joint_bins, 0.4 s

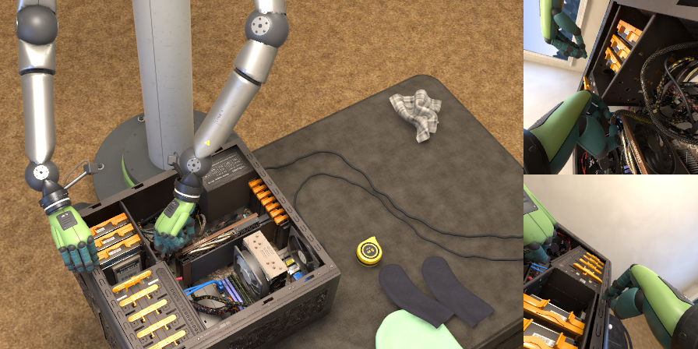R joints 36 6 -21 30 102 -23 -93, 704 -129 678, 37 24 -90, 78 44 44, 0, tips 11 46 120, 23 46 124, 4 54 126, -13 51 122, -27 53 110. L joints 55 7 -113 41 19 -15 36, 641 61 627, 36 29 -89, -56 83 4, 6, tips 20 -31 108, 18 -60 108, 6 -45 63, -10 -43 56, -22 -42 50. Camera 1533 134 2211, -57 6 -82, 3 100 5

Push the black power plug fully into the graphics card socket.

128 128 128 128 128 128 128 0 128 128 128 128 128 128 128 128 128 128 128 128 128 128 128 129 117 117 109 159 122 121 0 128 128 128 128 128 128 128 128 128 128 128 128 128 128 128
